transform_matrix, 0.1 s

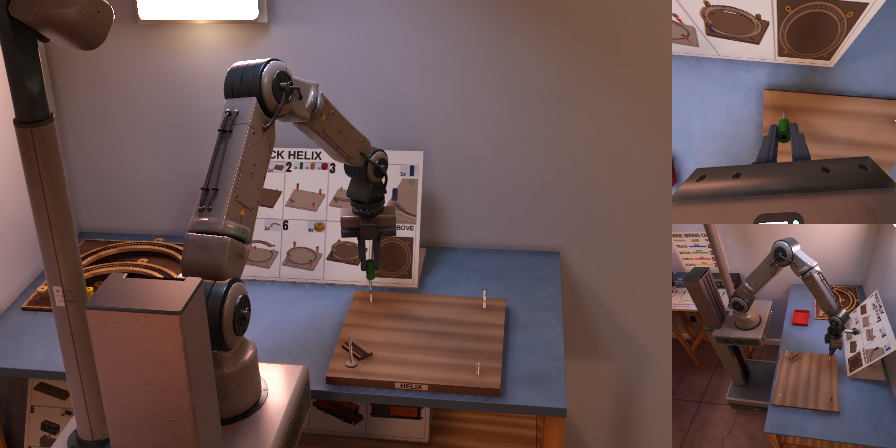R 558 -168 109, 0 0 -100, 17 -98 0, 16. Base. Camera -1141 -486 1039, 88 20 -44, 20 -98 -5
matrix: 0.985 0.173 -0.001 0.558 0.173 -0.985 -0.002 -0.168 -0.001 0.002 -1.000 0.109; gripper: 0.016
base: 0.000 0.000 0.000

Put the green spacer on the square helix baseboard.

matrix: 0.985 0.173 0.001 0.557 0.173 -0.985 -0.002 -0.168 0.000 0.002 -1.000 0.101; gripper: 0.000
